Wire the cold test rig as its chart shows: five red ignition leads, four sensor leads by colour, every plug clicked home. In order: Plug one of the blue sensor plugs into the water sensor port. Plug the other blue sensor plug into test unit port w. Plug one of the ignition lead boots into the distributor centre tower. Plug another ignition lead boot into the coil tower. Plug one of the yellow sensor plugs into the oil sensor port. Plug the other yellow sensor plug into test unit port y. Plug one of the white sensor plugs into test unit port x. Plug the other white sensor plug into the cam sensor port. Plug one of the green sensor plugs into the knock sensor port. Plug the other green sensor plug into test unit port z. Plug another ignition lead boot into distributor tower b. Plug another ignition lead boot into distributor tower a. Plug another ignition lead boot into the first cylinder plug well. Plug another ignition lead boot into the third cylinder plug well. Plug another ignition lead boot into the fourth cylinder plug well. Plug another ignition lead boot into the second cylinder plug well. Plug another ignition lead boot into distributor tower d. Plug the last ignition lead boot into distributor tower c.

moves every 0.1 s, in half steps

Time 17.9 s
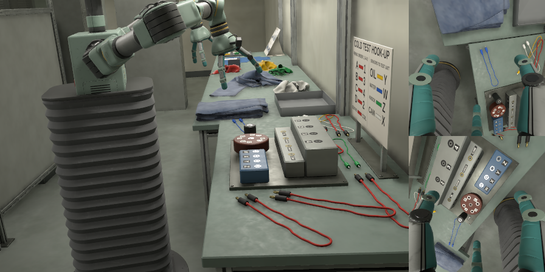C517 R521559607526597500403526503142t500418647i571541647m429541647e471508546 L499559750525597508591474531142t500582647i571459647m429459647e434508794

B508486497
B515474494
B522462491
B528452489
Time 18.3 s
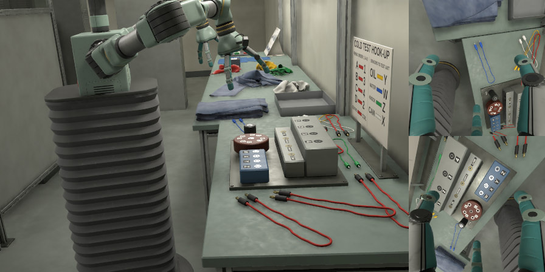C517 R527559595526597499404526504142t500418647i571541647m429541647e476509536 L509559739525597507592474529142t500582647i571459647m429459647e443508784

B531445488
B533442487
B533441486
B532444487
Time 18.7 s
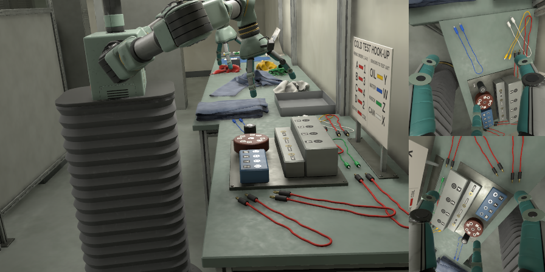C517 R542559568526597498404526508142t500418647i571541647m429541647e487509513 L529559712525597507593474526142t500582647i571459647m429459647e463508762

B529449488
R495496503 B525456490
B520466492
B513478495
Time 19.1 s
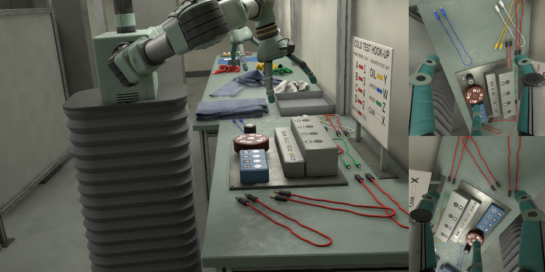C517 R552560548525597498404526511142t500418647i571541647m429541647e496508494 L542559693525597507594474523142t500582647i571459647m429459647e478508744

B506490497
hold
hold
hold
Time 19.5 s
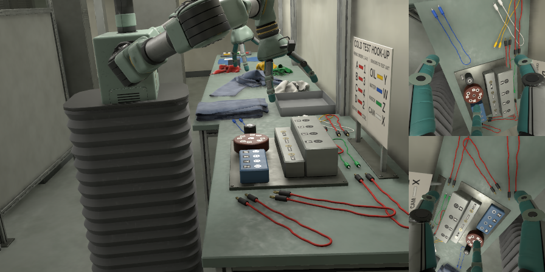C517 R551559549526597497404526510142t500418647i571541647m429541647e497508491 L542559693526596506594474523142t500582647i571459647m429459647e480509742

hold
hold
hold
hold
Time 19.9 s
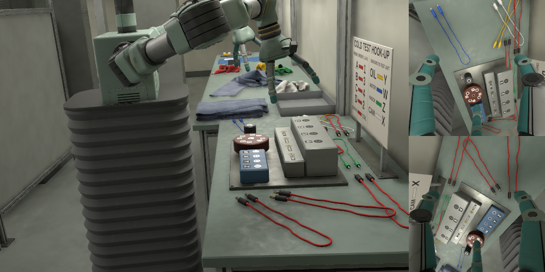C517 R552560547525597498404526511142t500418647i571541647m429541647e497509491 L543559692525597506594474523142t500582647i571459647m429459647e481508741

hold
hold
hold
hold
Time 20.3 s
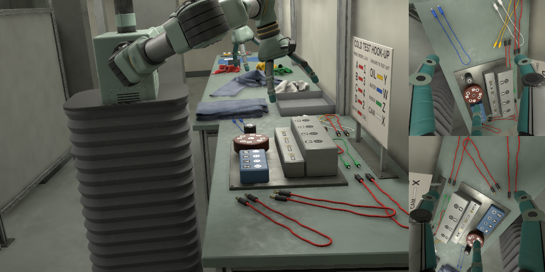C517 R551559548526597497404526511142t500418647i571541647m429541647e497509491 L542559692525597506594474523142t500582647i571459647m429459647e481508741

hold
L498482506499494502500t500496500i496502500m504502500
L494466519495486503500t500488500i490506500m510506500
L489454551490470505500t500488500i490506500m510506500
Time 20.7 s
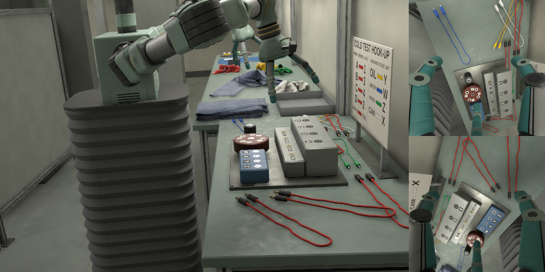C517 R552559547526597497404526511142t500418647i571541647m429541647e497509491 L542557693524597506593475527131t500574647i564463647m436463647e480507741

L482456579488456508500t500490500i491505500m509505500
L479474605485446511500t500494500i491505500m510505500
L477494620487444512500t500495500i490505500m510506500
L476522624488444514500t500495500i491506500m509506500
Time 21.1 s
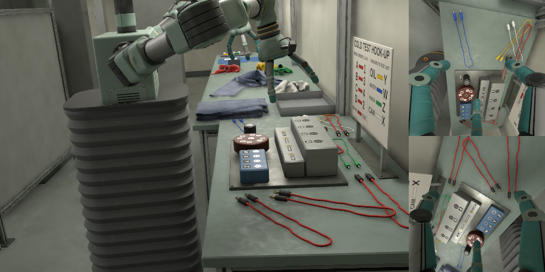C517 R551559548526597498404526511142t500418647i571541647m429541647e497509491 L540553707518598504584482551110t500565647i554469647m447469647e472507745

L477544622490446512500t500494500i491506500m509506500
L477566617490450512500t500493500i490506500m510506500
L479582611492452512500t500492500i490505500m510505500
L480600601494456510500t500491500i490506497m510506496
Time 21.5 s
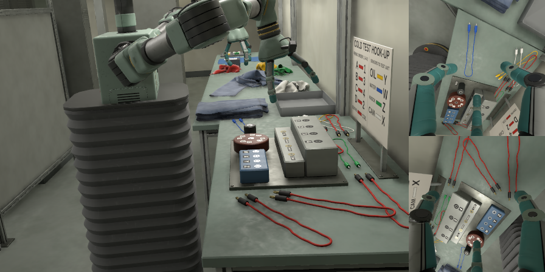C517 R552559548526597497404526511142t500418647i571541647m429541647e497509491 L536562727510599502567492574087t500557647i543476647m458476647e465515751

L481614591497458510500t500491500i490506492m510506492
L482630579497462510500t500492500i490506489m511506488e486550514
L486638566498466509500t500490496i490506489m510506489
L489646553498470506500t500488491i490505493m509505493
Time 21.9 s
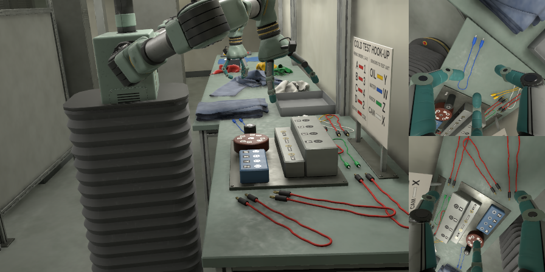C517 R552559548526597497404526511142t500418647i571541647m429541647e497509491 L533582740504600501549498587058t500546646i529483636m472484635e462524754

L491652542499474504500t500488489i497502497m503501498
L493656530499478504500t500488490i498501499m503502500
L493654520500482503500t500490494i498501500m502501500
L495630512t500494498i498501499m501501499
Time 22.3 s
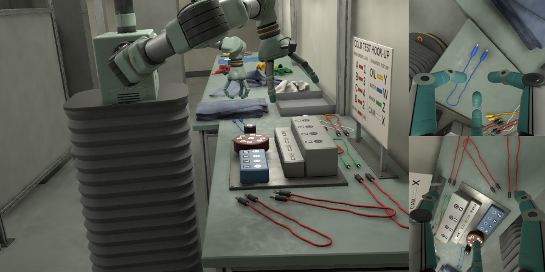C517 R552559548526597497404526511142t500418647i571541647m429541647e497509491 L532611747500600500536500593039t500528633i524486633m477487633e464532754

L496600505t500500503i491505496m508505496e525528489
L497558500t500507503i499501500m501500500
Lt500501498
L497506497500500500500t500496497
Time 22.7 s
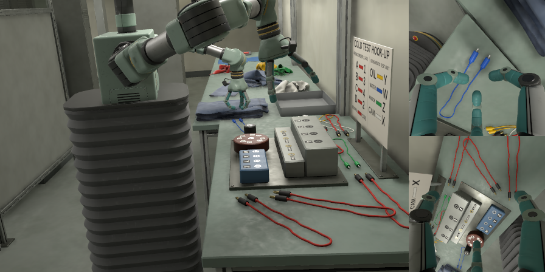C517 R552559548526597497404526511142t500418647i571541647m429541647e497509491 L532621747500600500535500594037t500531634i521488632m479487632e466536753

hold
Li501499500
hold
hold
L492512506
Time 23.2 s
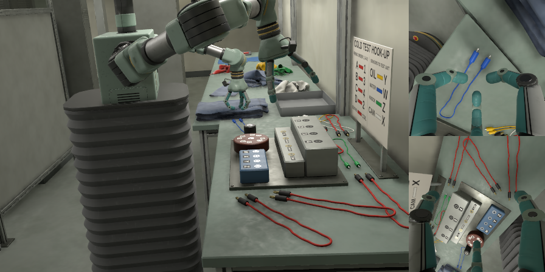C517 R552559548526597497404526511142t500418647i571541647m429541647e497509491 L532621747500600500535500594036t500526633i523487633m478487633e466536753

L487528512500498500500
L479544519
L478550520500496500500
L478550520
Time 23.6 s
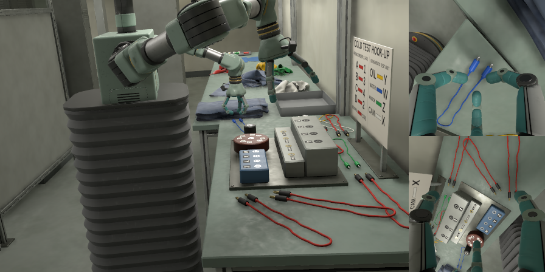C517 R552559548526597497404526511142t500418647i571541647m429541647e497509491 L530627750499600500534500594036t500526633i523487633m478487633e466538753

L479548519
L484546513501498498500
L489542507
L496534502
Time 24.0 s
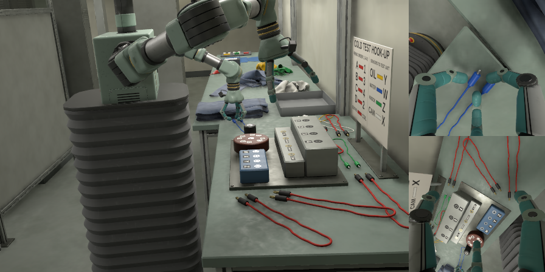C517 R552559548526597497404526511142t500418647i571541647m429541647e497509491 L527635752500600500533500594036t500526633i523487633m478487633e466541753

L497524497t500496500i496502500m503502500
L495514496t500488500i490506500m510506500
L493506496t500488500i490506500m510506500
L490502497t500490500i490506500m510506500
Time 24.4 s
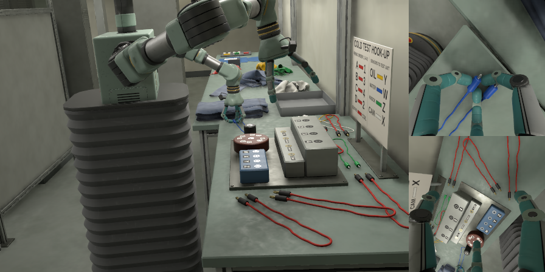C517 R552559548526597497404526511142t500418647i571541647m429541647e497509491 L527639752500600500533500595018t500516633i515491633m486492633e466543753

L488502498t500503499i499500499m500500499
L488504498t500500497i495503496m504501496
L490502499t500496494i491506492m509503492
L493490499t500492495i489507492m512505492
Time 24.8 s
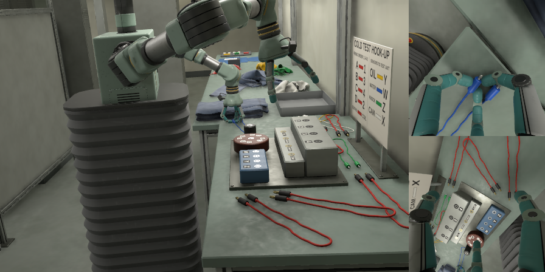C517 R552559548526597497404526511142t500418647i571541647m429541647e497509491 L526639752500600500533500595015t500517631i514492631m488495630e465543753

L493478496t500493496m511504494
L484474481500492500500i489507493m507500497
L473478464498484499500t500495497
L470496461500482500500i489508492m507499497
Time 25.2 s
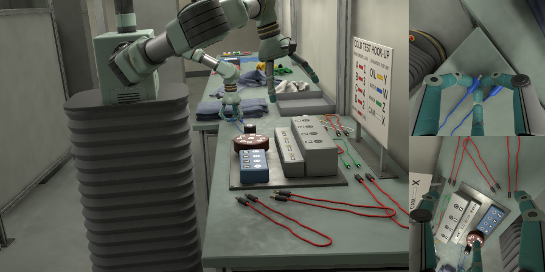C517 R552559548526597497404526511142t500418647i571541647m429541647e497509491 L523636749500600500528500596013t500515630i514491631m489496629e463541754

L475510468500484500500t500496498i492507495m505500498
L486512483t500499499i497502498m502500499
Lt500501500i500499500m499500500
Lt500502500i501499500m498499500
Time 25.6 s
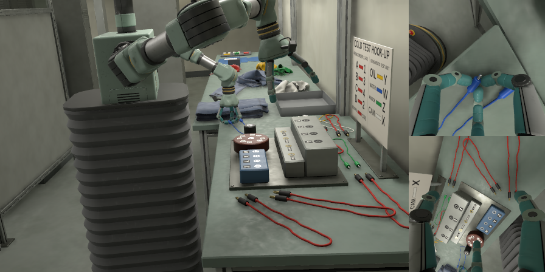C517 R552559548526597497404526511142t500418647i571541647m429541647e497509491 L521638746500600500523500597016t500517631i515490632m488496630e461542754

Lt500503500i502499500m497498500
L497498497t500504500i503499499m497497500
Lt500507501i506497500m492494502
Lt500505501i505498500m493494502
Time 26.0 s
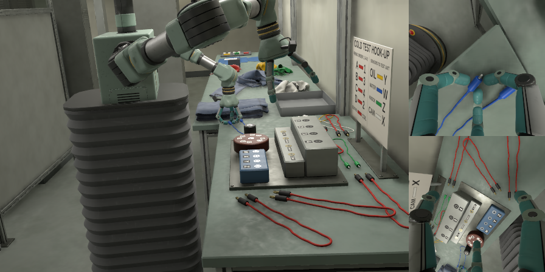C517 R552559548526597497404526511142t500418647i571541647m429541647e497509491 L521638746500600500523500597027t500523631i520488632m483492631e461542754

hold
Lt500501501i501500501m497497501
L498494499
L498478499
L498458499t500496500i497502500m503501501
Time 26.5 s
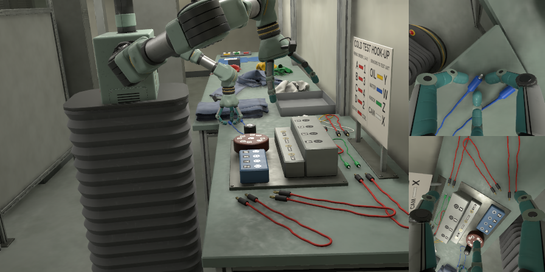C517 R552559548526597497404526511142t500418647i571541647m429541647e497509491 L521638746500600500523500597033t500525633i522488633m479488632e461542754

L500440497503498500500t500497499i497502498m503501499e490474505
L501428496507494501500t500497500i497501500m502501500
L505410491517484504500t500498499i496502498m503502498
L510398485530474507500t500495497i492504496m507504496
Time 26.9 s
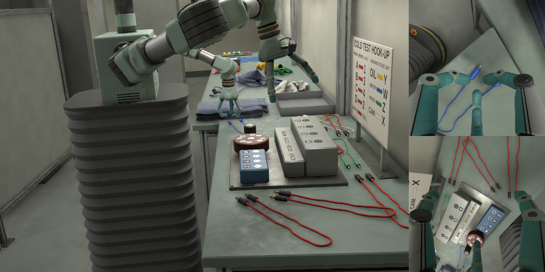C517 R552559548526597497404526511142t500418647i571541647m429541647e497509491 L521628746499600503520497598026t500521632i518490632m481489632e459537755

L517406477542466509500t500500499i498501499m502501499
L520426473550460509500t500502501i502499502m498499502
L525462471554458504500e599480461
L525492471558456499500e615490448
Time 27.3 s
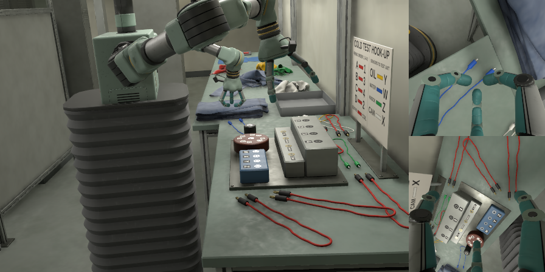C517 R552559548526597497404526511142t500418647i571541647m429541647e497509491 L524615743492596527501473596024t500521632i517490632m483490632e468531752

Re503500503 L523534473558458497500t500500501e619522441
L519564474554462496500e619540433
L513578482542470497500
L506574487528480495500
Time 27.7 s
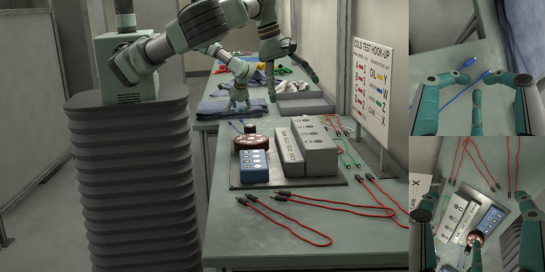C517 R552559548526597497404526511142t500418647i571541647m429541647e497509491 L527621740485586549483449584026t500521633i518490632m482490632e486536743

L501548496
hold
L497506500501500498500
hold
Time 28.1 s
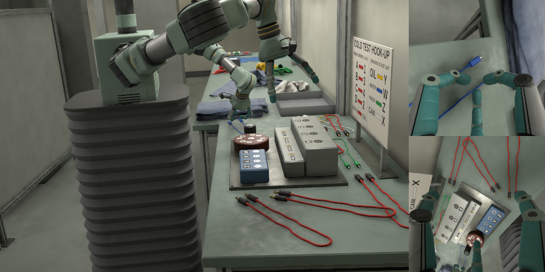C517 R552559548526597497404526511142t500418647i571541647m429541647e497509491 L528629739483581556476441577025t500521633i518490632m482490632e491540740

hold
hold
hold
L481506510500506500500e481518513
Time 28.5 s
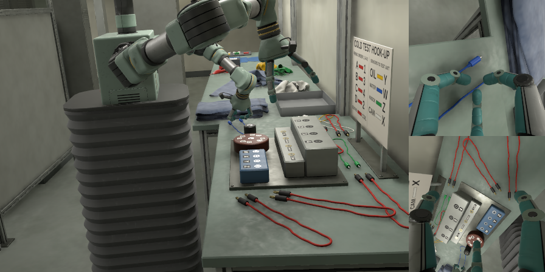C517 R552559548526597497404526511142t500418647i571541647m429541647e497509491 L528629739483581556477441578025t500521633i518490632m482490632e491540739

L466516521500514500500e462526526
L452526532500518500500e447534534
L450528534500520500500
L461528527500514500500
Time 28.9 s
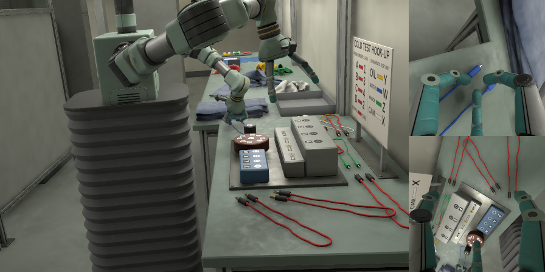C517 R552559548526597497404526511142t500418647i571541647m429541647e497508491 L523632743488581557483441579025t500521633i518490632m482490632e484544744

L477528517
L491522508500504500500
L499516502t500496500i496502500m504502500
L500508500t500490500m509505500
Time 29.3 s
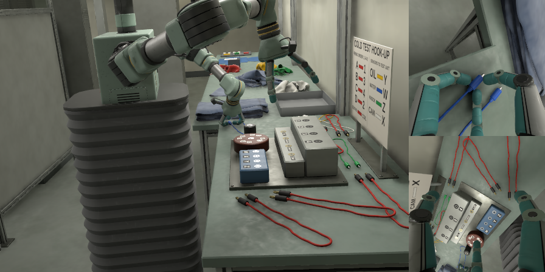C517 R552559548526597497404526511142t500418647i571541647m429541647e497508491 L520636746490581558486441580024t500520633i517490633m482490632e481546746

Lt500495500i496502500
L496506499t500496500i496502500m505502500
L496508499t500501500i496502500m500499500
Lt500499499i497501499m504501498
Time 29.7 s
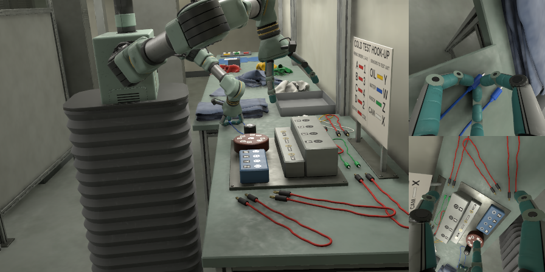C517 R551559547526597498404526511142t500418647i571541647m429541647e497508491 L520637745490581558486441580013t500515633i513493633m488494633e481547745

L497510500t500497498i496501497m506502496
hold
L496508502
L496500502m505501497
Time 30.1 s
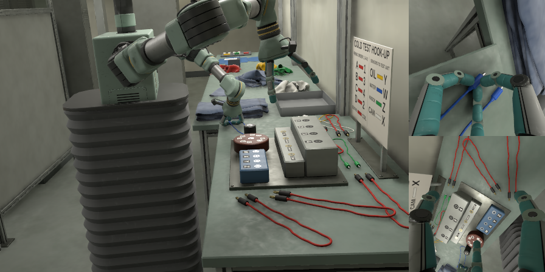C517 R552559547526597498404526511142t500418647i571541647m429541647e497508491 L520637745490581558486441580012t500515631i514495632m488495632e481547745

L496490502
L496476502
L494464500i494500497m506502497
L496452499i493501496m507503496
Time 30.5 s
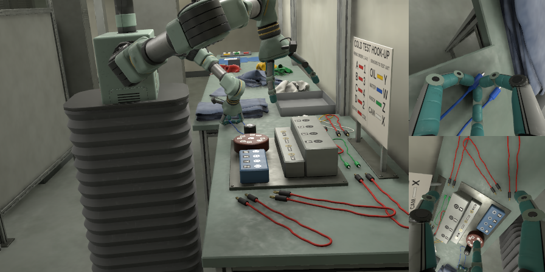C517 R552559548526597497404526511142t500418647i571541647m429541647e497508491 L520636746490581558487441580011t500513631i514494632m488495632e480545746

L496448499t500498499i492502495m508503495
L498452499m509503494
L498460499t500498499i491503494
L498474499i490503493m510503493
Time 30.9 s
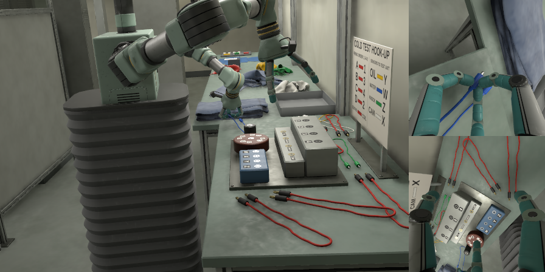C517 R551559548526597497404526511142t500418647i571541647m429541647e497508491 L520628745490581558486441580011t500512630i514494632m488495632e478542747

hold
Lt500499500
Lm511502493
hold
